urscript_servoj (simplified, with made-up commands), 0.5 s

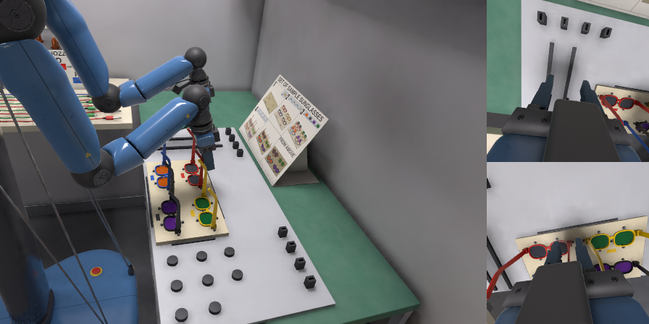R joints -27 10 108 -6 -106 25, 482 -35 919, 22 0 -97, 0 -100 0, 30. L joints 4 12 109 1 -110 -4, 530 243 943, 21 0 -98, 0 -100 0, 54. Torso joints 708. Base. Camera 253 -875 1503, 32 78 -54, 95 -30 13
right: servoj([-0.4706, 0.1704, 1.8887, -0.1021, -1.8556, 0.4340])
right: rq_move(174)
left: servoj([0.0675, 0.2170, 1.9068, 0.0166, -1.9131, -0.0624])
left: rq_move(109)
set_torso([0.708])
set_base([0.000, 0.000, 0.0000])

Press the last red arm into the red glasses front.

right: servoj([-0.2614, 0.1783, 1.9097, -0.0569, -1.8712, 0.2413])
right: rq_move(111)
set_base([0.000, 0.000, 0.0001])
